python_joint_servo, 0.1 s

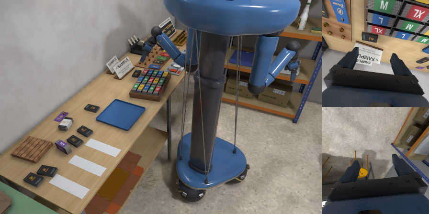R joints 20 -7 136 0 -111 33, 396 -331 142, 30 -11 -95, 78 60 18, 94. L joints 101 -3 138 -3 -109 7, -5 577 183, -14 43 -89, -94 -34 -1, 92. Torso joints 681. Base. Camera -1223 -501 1040, 61 47 -63, 59 -81 -3
right.servo_j([0.352, -0.114, 2.372, 0.003, -1.930, 0.585])
right.gripper.move(0.094)
left.servo_j([1.768, -0.044, 2.410, -0.058, -1.895, 0.120])
left.gripper.move(0.092)
torso.move(0.681)
base.move(0.000, 0.000, 0.000)

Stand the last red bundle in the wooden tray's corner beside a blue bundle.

left.servo_j([1.768, -0.025, 2.432, -0.059, -1.923, 0.118])
